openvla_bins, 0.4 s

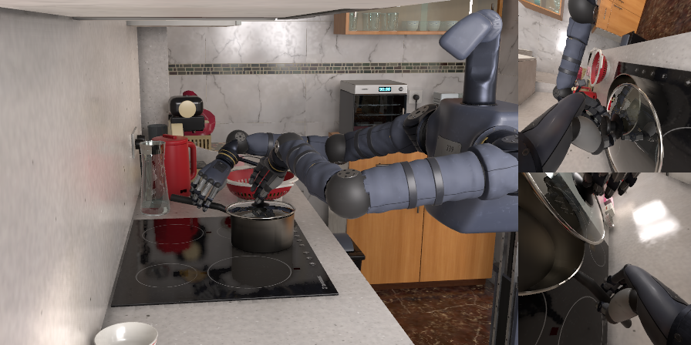R -157 95 1726, -46 87 15, -16 8 -98, 9, tips 16 33 124, 22 54 125, 4 59 124, -12 59 121, -28 54 109. L 4 63 1599, -53 75 38, -21 32 -92, 29, tips 16 -24 124, 21 -68 125, 4 -68 125, -12 -62 122, -27 -64 109. Camera 1493, 0 -97 -23

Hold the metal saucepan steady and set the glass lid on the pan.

128 128 128 128 128 128 0 128 128 128 128 128 128 128 128 128 128 128 128 128 128 128 138 121 175 128 139 131 36 128 128 128 128 128 128 128 128 128 128 128 128 128 128 128
